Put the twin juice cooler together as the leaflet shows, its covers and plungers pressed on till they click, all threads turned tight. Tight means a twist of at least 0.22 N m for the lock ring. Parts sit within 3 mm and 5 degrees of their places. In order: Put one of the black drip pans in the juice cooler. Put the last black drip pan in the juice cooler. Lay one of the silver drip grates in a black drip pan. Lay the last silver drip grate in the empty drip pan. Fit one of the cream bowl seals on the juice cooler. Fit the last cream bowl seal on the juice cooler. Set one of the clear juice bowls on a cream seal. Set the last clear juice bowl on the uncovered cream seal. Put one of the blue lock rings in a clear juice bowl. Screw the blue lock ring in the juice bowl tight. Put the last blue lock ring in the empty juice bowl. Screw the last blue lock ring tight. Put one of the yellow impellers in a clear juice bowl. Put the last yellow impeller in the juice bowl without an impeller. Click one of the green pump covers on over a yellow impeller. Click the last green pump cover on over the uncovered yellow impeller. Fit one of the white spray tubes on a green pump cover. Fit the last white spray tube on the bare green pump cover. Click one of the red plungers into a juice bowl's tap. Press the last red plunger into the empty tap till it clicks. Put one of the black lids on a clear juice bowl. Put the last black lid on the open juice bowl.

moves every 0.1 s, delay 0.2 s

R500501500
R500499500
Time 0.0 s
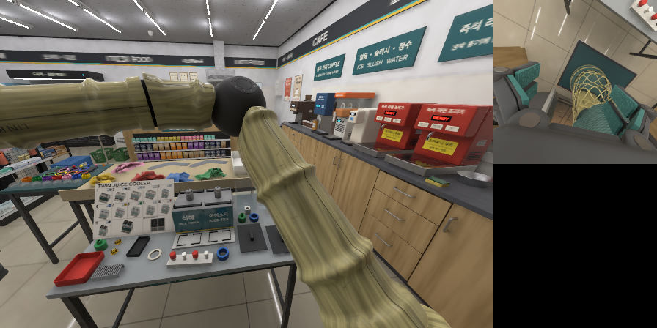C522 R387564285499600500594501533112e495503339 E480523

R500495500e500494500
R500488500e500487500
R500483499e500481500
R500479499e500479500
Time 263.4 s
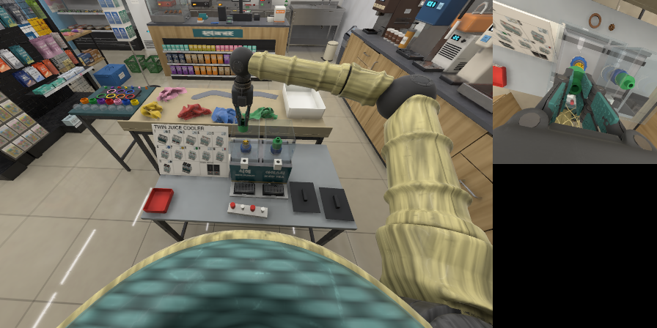C550 R497609408499600500600501494016e605556355 E501550

R500517500e500510501
R500506499e501504500
hold
hold
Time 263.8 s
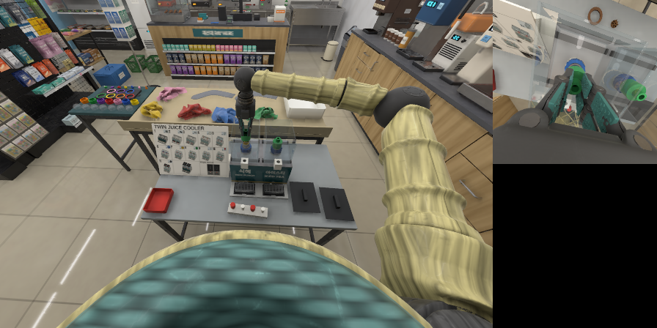C550 R499622408500600500600500494016e607563355 E501550

hold
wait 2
R499501500
hold
R499501500
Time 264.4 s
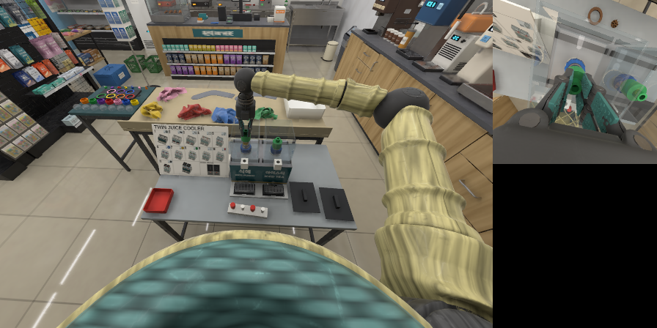C550 R499623408500600500600500494016e607563355 E501550

R499501500
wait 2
R500509500
R500517500
R500518500
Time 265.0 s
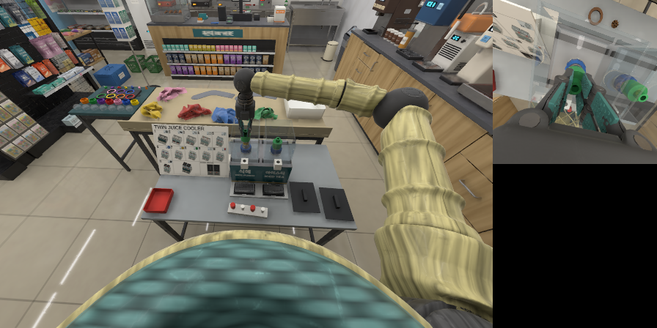C550 R498623408500600500600500494016e607563355 E501550

R500514500e499509501
R500511500e501509500
R500512500e501508500
R500513499
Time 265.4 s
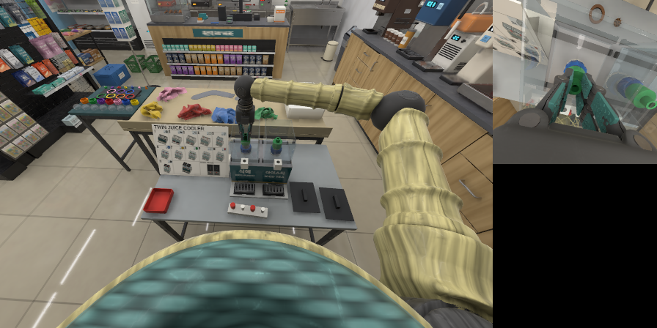C550 R498630408500600500600500494016e607566356 E501550

R499514499
R499514500
R499517500
R499518500
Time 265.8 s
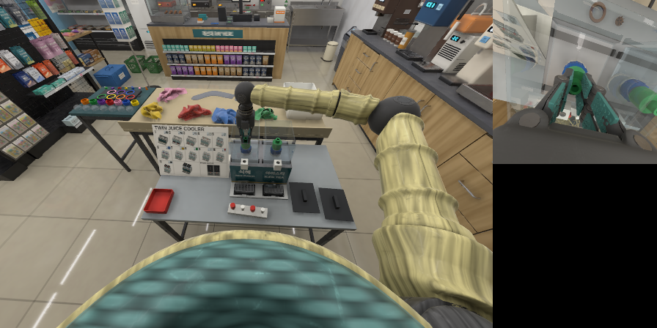C550 R499635409500600501600500494016e607569356 E501550

R498518500
hold
hold
R498513500
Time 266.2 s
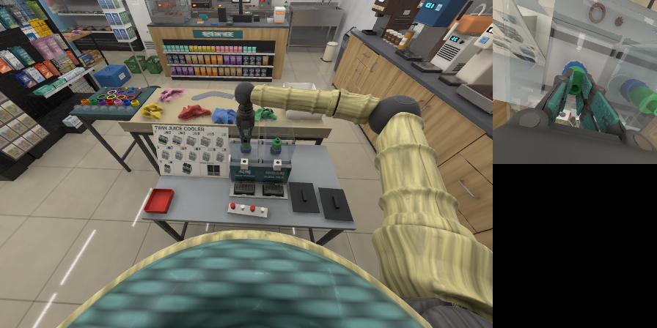C549 R498635409500600501600500494016e606569357 E501550

R498509500
R498504500
R499499500
hold
R498498500
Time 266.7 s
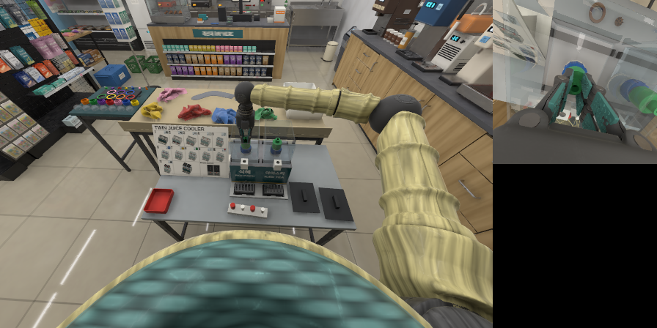C550 R499634408500600501600500494016e607568356 E501550

hold
hold
R498498500500500500517
hold
hold
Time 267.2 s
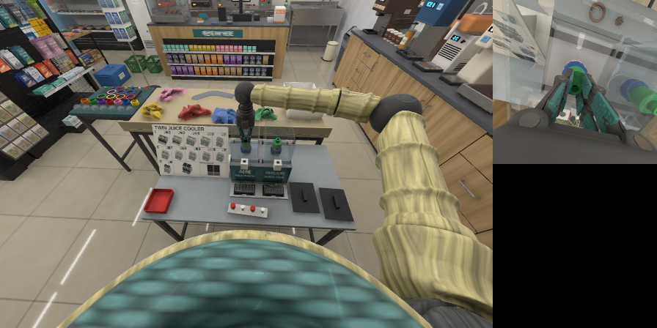C550 R499634408500600501600500494016e607568356 E501550

R500501500
R500496500e500500500
R500485499e502496499
R499474495500497500500e501489499
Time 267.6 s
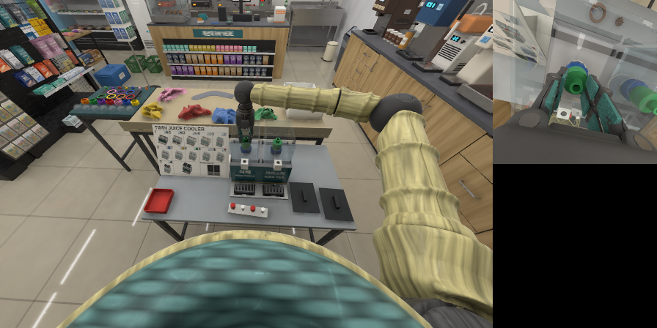C550 R498634408500600501600500494033e607567356 E501550

R499466488500493500500e504482497
R499466480500488500500e506483496
R499470473499484500500e508485495
R498475469499482500500e508488495
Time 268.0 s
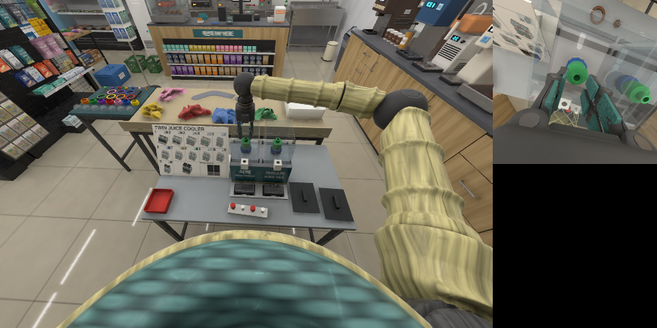C550 R498623406500600501600500499033e608563355 E501550

R498477469500481499500e508489495
R498480470500480499500e506491496
R497485472499480500500e504493497
R498491474499481500500e505496497
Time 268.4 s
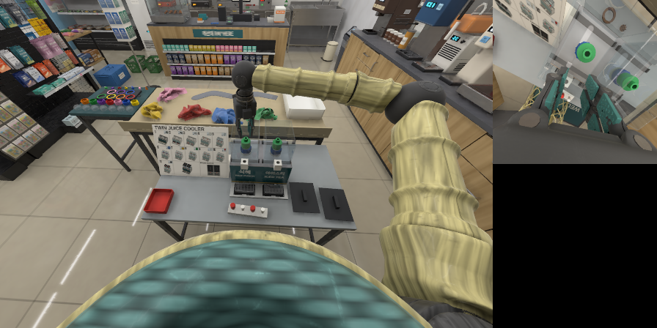C550 R498611393500600501597500525033e611557353 E501550

R498496476499481500500e504500498
R498505473499481500500e505503498
R498516466500481500500e506508498
R498528462500482500500e505514499
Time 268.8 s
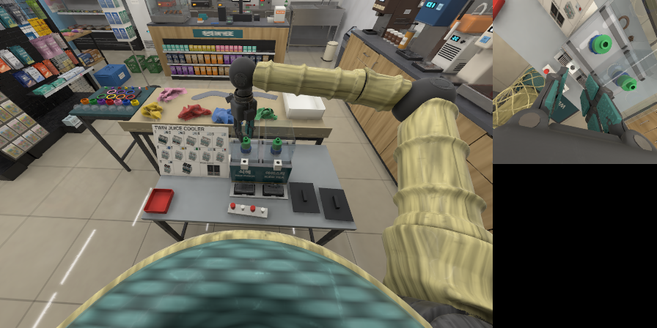C550 R497606382500600501585500552033e613555351 E501550

R498538464499483500500e502522501
R498546468499485500500e502525501
R498550472499486500500e501526501
R498550474500486500500e499528502
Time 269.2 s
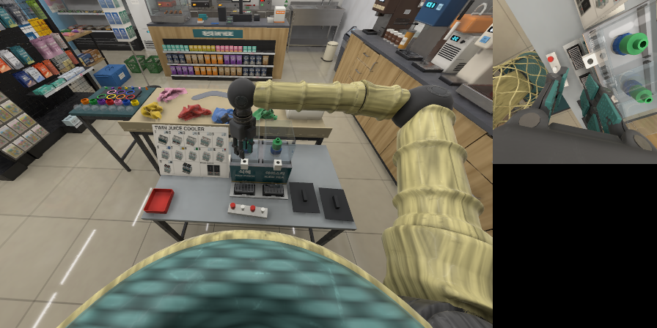C550 R496617367500600501568499573033e616561351 E501550

R498550475500486500500
R498551475500486500500e498528501
R499552475500486500500e497534500
R499550477500486500500e497531500
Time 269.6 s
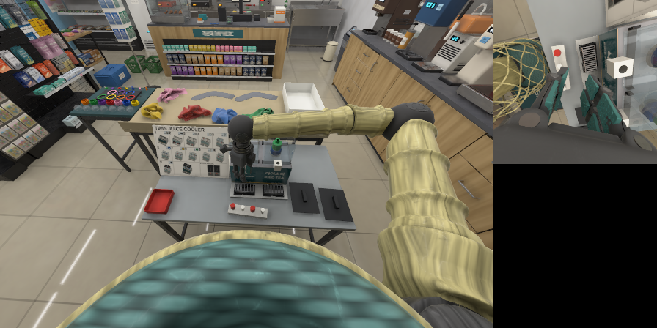C550 R495643354500600501548499588033e615577352 E501550

R499550477500486500500e495527500
R499547481500489500500e497526499
R499539489499494500500e498521499
R500526496e498514499
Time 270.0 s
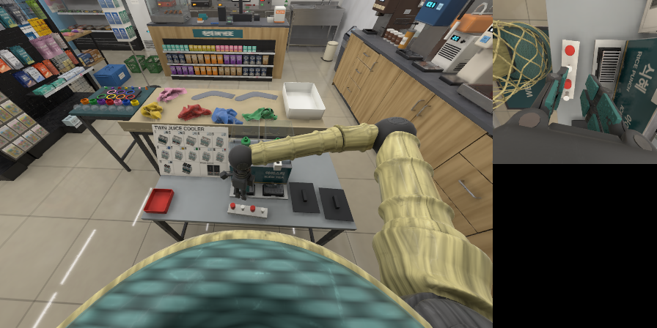C550 R495662345500600501531499595033e613586352 E501550

R500511499
hold
hold
R500501500
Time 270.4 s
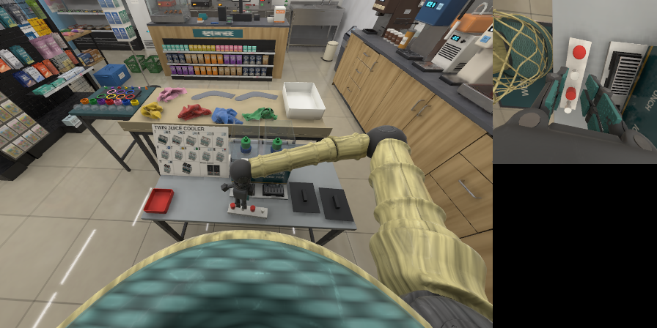C550 R495673342500600500526500597033e612592351 E501550

hold
hold
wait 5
R500507500
R500516500
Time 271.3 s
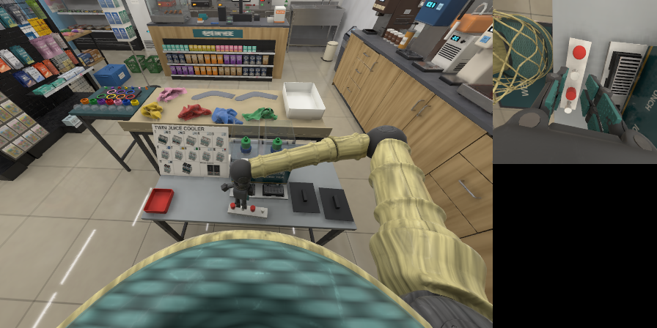C550 R495673342500600500526500597033e612592352 E501550

R500525499e499514498
R500529499e499518497
R500523500e499516497
R500515500e499510498
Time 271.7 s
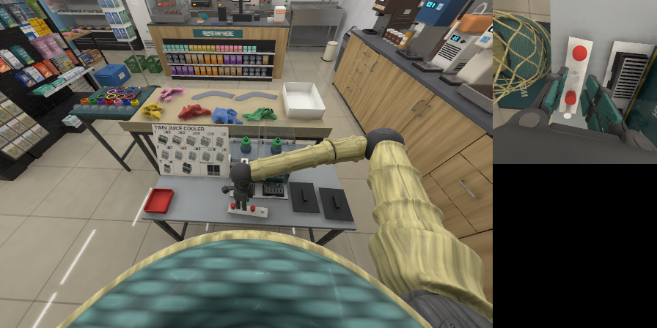C550 R495679342500600500526500597033e612595351 E501550

R500507500e500504499
hold
hold
R499500500500500500474
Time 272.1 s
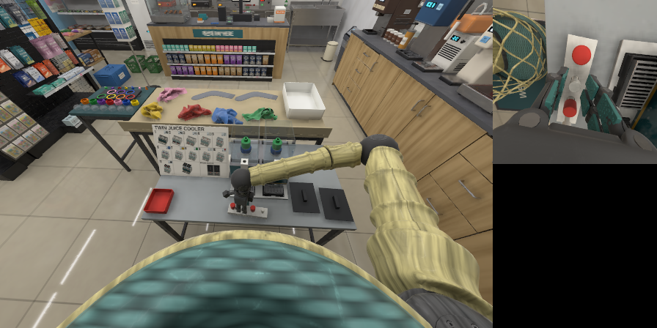C550 R495687342500600500526500597033e611600350 E501550

hold
hold
hold
hold
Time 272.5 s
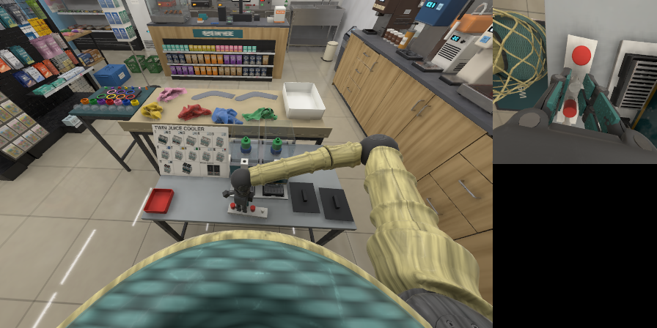C550 R495686342500600500526500597016e611600350 E501550

hold
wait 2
R500491500
R500479501
R500466507e505480502
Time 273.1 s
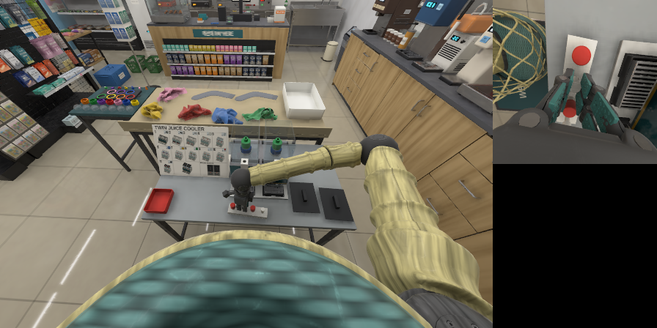C550 R495686342500600500526500597015e611600350 E501550

R500456513e506475502
R501452518500500500500e507469502
R501452520e505467502
R501451520e504469501
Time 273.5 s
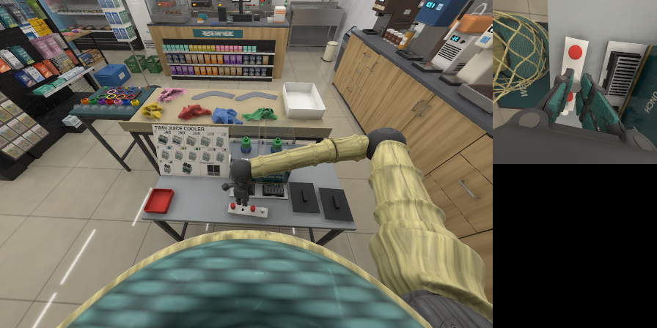C550 R495672345500600500526500597015e613592351 E501550

R500451520e504472500
R501452520e502470500
R501452521
R501452520e501473499
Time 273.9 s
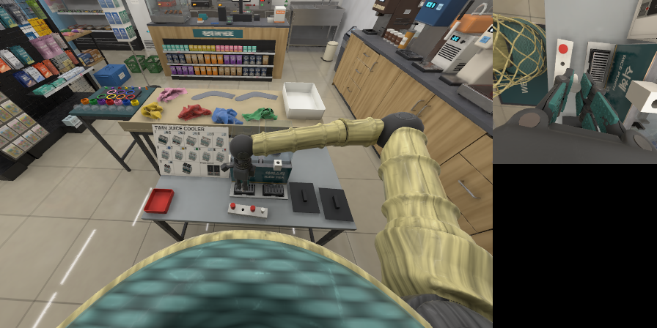C550 R495651353500600500526500597015e615579352 E501550

R500450521e500476499
R500453520e499476499
R500453521e498475499
R501454524e497477499
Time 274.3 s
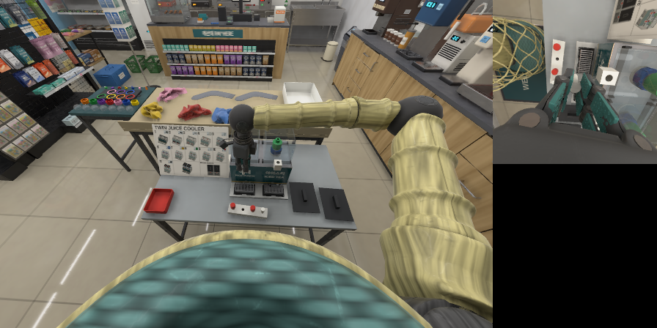C550 R496628362500600500526500597015e616566351 E501550

R501458529e497479499
R502468537e493484501
R502479545e492492503
R502496550e490500505
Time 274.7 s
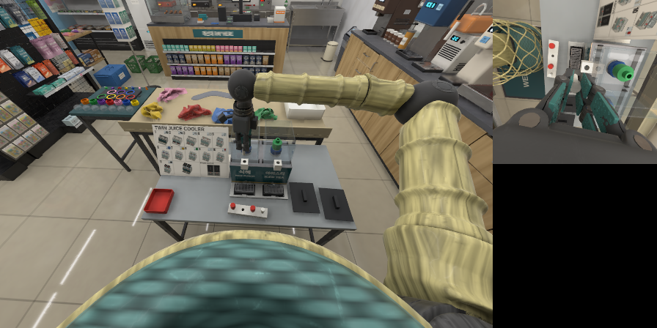C550 R497608373500600500525500597015e615555351 E501550

R503511551e490507506
R503520550e489511507
R503523545e489513507
R502526531e493515505
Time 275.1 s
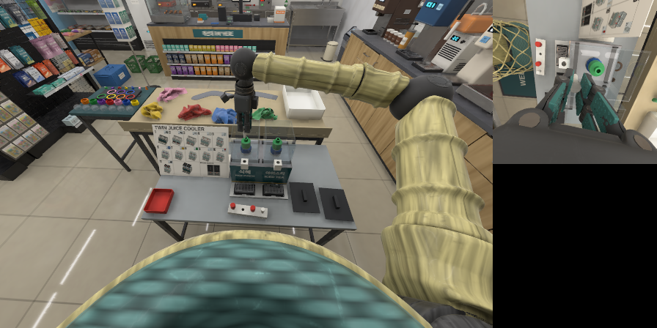C550 R498604394500600499525501597015e611555353 E501550

R500527516e496512503
R500518505e499506501
R500507500e501504500
hold
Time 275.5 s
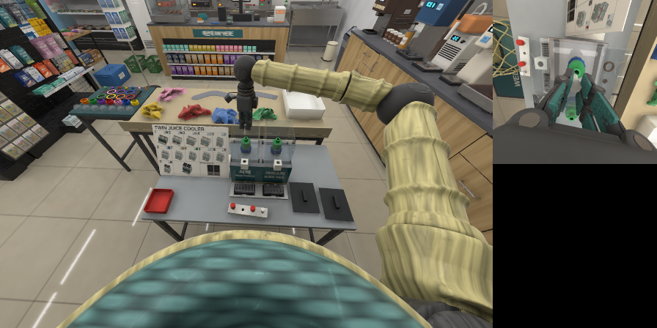C550 R499614408500600499526501597015e607560355 E501550

hold
hold
hold
hold
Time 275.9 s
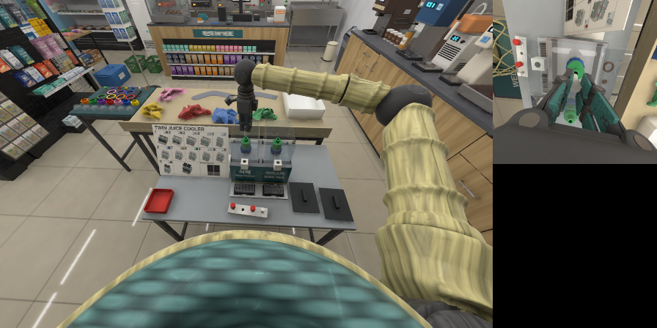C550 R499616408500600500526500597015e607561355 E501550

R500505501500500499500
R500510501
R499512500501500499500
R500512500
R500512500e499507501
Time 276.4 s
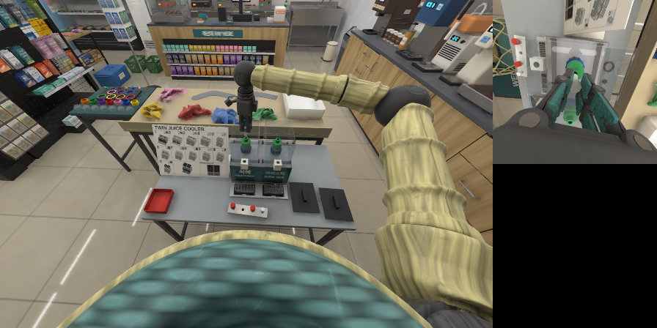C550 R499618408501600500526500597015e607561355 E501550

R500513500e499508501
R500513500e499508501
R500510500
R500504500
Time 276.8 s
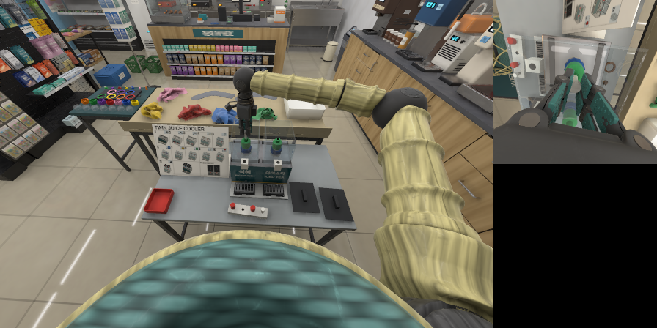C550 R499623408501600500526499597015e606564356 E501550

R500502500
R500501500
hold
hold
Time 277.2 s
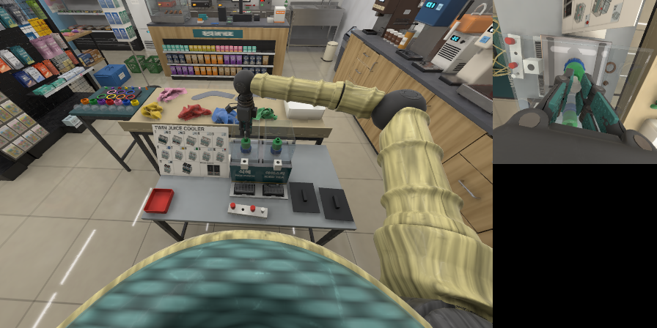C550 R499624409501600501526499597015e607565356 E501550

R500501500500500500514
hold
hold
hold
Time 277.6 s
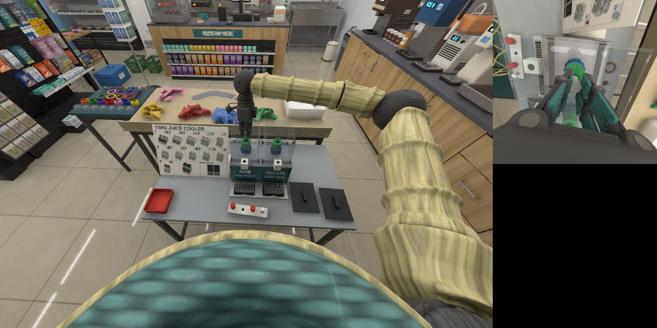C550 R499624408501600501526499597016e607564356 E501550

R499495500
R499486500
R502477493e503490498
R505470481e511488494
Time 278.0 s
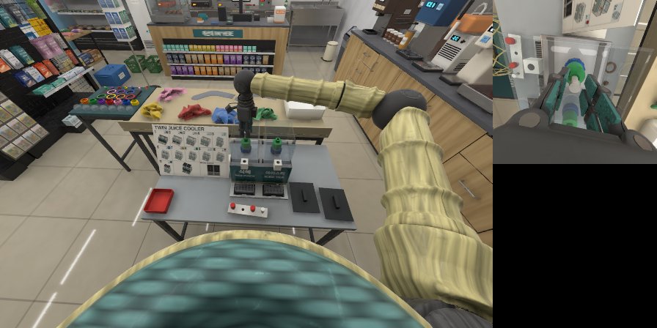C550 R499624408501600501526499597029e607564356 E501550

R510474467500500500504e518486490
R513483456e524490487
R515492450499500500500e528496485
R515498447e529498484
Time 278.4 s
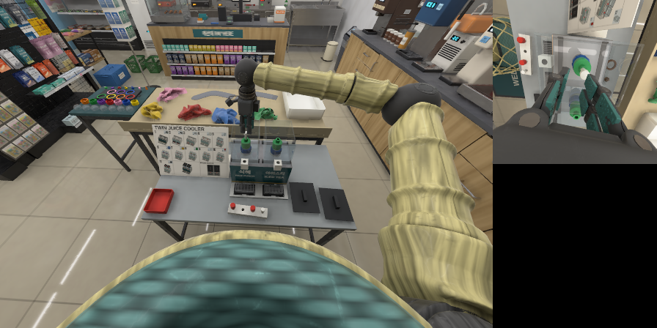C550 R501613401501600501525499597033e611559353 E501550

R515507448e526502485
R514518452499500500500e525509486
R513530457e521514488
R511539464e516518491
